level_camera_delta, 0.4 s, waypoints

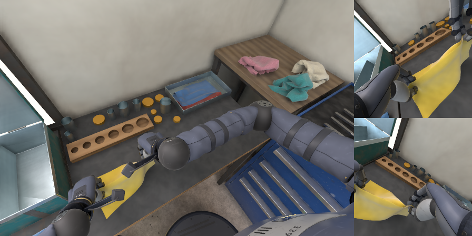R -64 548 243, -10 99 -4, -51 -2 86, 0, tips 14 39 123, 24 52 125, 6 53 124, -10 43 56, -22 42 51. L -203 609 137, 11 99 8, 51 1 -86, 0, tips 16 -44 122, 23 -57 125, 6 -56 123, -10 -43 56, -22 -42 51. Base. Camera 665, 6 80 60, 100 -8 0

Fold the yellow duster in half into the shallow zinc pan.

R510492509501500501500t503516494i498491496m500493497r500500500l500500500 L502470510501500501500t501489496i499508497m500506497r500500500l500500500 B500500500
